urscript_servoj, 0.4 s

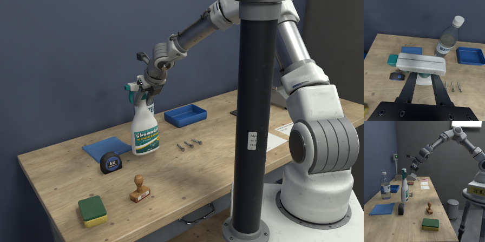R joints -18 42 42 96 102 -25 64, 475 490 229, 45 45 -77, 71 -71 0, 33. Torso joints 420. Camera -586 169 654, 90 15 -42, 16 -99 -3
servoj([-0.3172, 0.7308, 0.7407, 1.6785, 1.7883, -0.4448, 1.1104])
rq_move(151)
set_torso([0.420])

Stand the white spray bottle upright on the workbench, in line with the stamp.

servoj([-0.2858, 0.6887, 0.7329, 1.7397, 1.7681, -0.4068, 1.1406])
rq_move(255)
